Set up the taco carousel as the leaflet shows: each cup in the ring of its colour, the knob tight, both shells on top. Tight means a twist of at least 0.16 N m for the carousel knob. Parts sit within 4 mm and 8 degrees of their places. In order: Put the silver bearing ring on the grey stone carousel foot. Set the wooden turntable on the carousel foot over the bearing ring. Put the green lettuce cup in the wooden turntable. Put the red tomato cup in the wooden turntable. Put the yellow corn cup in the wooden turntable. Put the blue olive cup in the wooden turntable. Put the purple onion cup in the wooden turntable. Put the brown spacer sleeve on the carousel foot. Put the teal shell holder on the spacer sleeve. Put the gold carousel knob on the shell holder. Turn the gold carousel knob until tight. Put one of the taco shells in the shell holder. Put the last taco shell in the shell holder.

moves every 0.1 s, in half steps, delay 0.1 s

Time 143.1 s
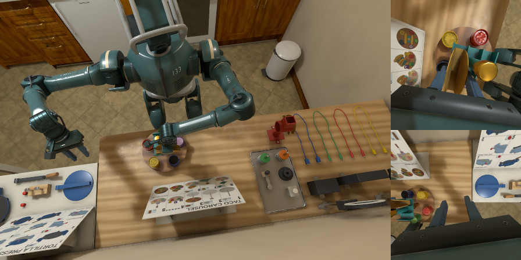C569 R379697295511594468405500468041e329675365 L457735313479598497489500599042e539660331

L501504501500500500506
L500500500
hold
hold
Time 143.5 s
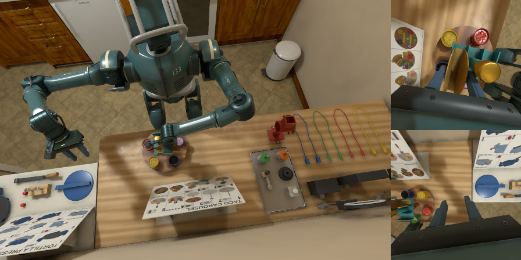C569 R379697295511594468405500468041e329675365 L457736314479598497489500599048e539660331

L503500500
L517500502
L534500504
L556500507
L573500509e562492530
